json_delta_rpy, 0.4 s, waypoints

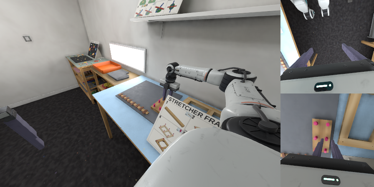R 391 -607 891, 0 -1 -100, -100 4 0, 32. L 426 113 1087, 0 0 -100, 0 100 0, 128. Base. Head -45 35. Camera 132 -62 1352, 58 -58 -57, -71 -71 0

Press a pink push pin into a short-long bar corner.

{"right": {"position": {"x": 3.9, "y": -1.1, "z": -44.9}, "rotation": {"roll": 0.4, "pitch": -0.2, "yaw": 0.0}}, "left": {"position": {"x": 0.1, "y": -0.1, "z": 0.0}}, "head": {"pan": 0.1, "tilt": 0.0}}
